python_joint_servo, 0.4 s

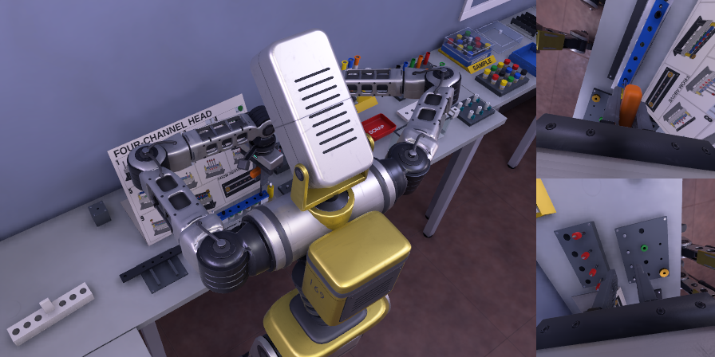R joints 97 64 -107 111 -90 79 -45, 407 -288 172, 0 0 -100, -100 -3 0, 27. L joints 87 7 -91 101 86 -90 17, 349 -49 193, 0 0 -100, 97 22 0, 15. Torso joints 468. Base. Camera -383 428 1216, 54 -37 -76, -53 -84 3
right.servo_j([1.700, 1.111, -1.866, 1.931, -1.577, 1.383, -0.792])
right.gripper.move(0.027)
left.servo_j([1.512, 0.127, -1.580, 1.762, 1.508, -1.563, 0.290])
left.gripper.move(0.015)
torso.move(0.468)
base.move(0.000, 0.000, 0.000)

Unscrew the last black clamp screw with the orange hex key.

left.servo_j([1.497, 0.119, -1.568, 1.761, 1.493, -1.579, 1.243])
left.gripper.move(0.000)
